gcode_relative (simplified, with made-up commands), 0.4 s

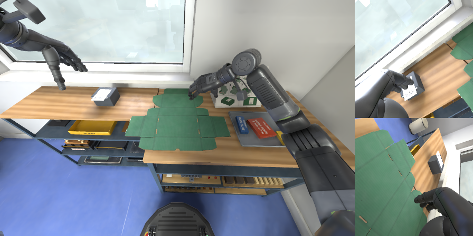R 575 -120 179, 44 -6 -89, 0 100 -7, 96, tips 15 -12 123, 21 106 124, 4 106 125, -13 107 122, -28 104 102. L 492 347 324, 0 -1 -100, -100 0 0, 96, tips 15 12 123, 21 -106 124, 4 -106 125, -13 -107 122, -28 -104 102. Base. Head 0 42. Camera 125 1 519, 68 0 -74, 0 -100 0

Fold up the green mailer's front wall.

T1 G91 G1 X-18.5 Y13.0 Z-29.3 A6.9 B15.7 C-8.2 S96.0
